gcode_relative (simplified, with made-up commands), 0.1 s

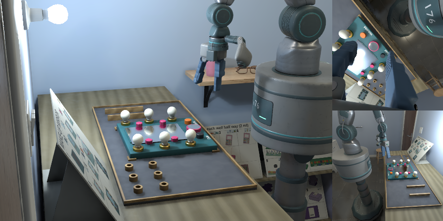R 330 -24 204, 0 1 -100, -53 85 1, 70. Base. Camera 948 1399 663, -28 -90 -34, -96 29 1

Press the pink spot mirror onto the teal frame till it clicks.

M2
